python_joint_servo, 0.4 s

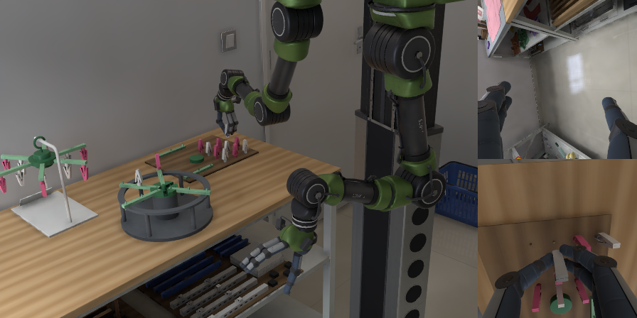R joints 93 23 76 13 -68 157, 67 -795 77, -3 9 -100, -31 95 10, 5, tips 0 -11 144, 12 12 146, -12 11 146. L joints 0 -20 130 0 -105 0, 431 220 124, 71 1 -71, -71 0 -71, 126, tips 0 75 145, 12 -74 147, -12 -74 147. Torso joints 695. Base. Camera 967 1251 955, -38 -83 -41, -90 44 -5
right.servo_j([1.624, 0.409, 1.329, 0.220, -1.178, 2.744])
right.gripper.move(0.005)
right.move_thumb(0.000, -0.011, 0.144)
right.move_index(0.012, 0.012, 0.146)
right.move_middle(-0.012, 0.011, 0.146)
left.servo_j([-0.002, -0.349, 2.265, -0.003, -1.828, 0.005])
left.gripper.move(0.126)
left.move_thumb(0.000, 0.075, 0.145)
left.move_index(0.012, -0.074, 0.147)
left.move_middle(-0.012, -0.074, 0.147)
torso.move(0.695)
base.move(0.000, 0.000, 0.000)

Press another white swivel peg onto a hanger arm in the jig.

right.servo_j([1.484, 0.279, 1.701, 0.244, -1.426, 2.742])
right.gripper.move(0.000)
right.move_thumb(0.000, 0.004, 0.137)
right.move_index(0.012, -0.002, 0.141)
right.move_middle(-0.012, -0.001, 0.141)
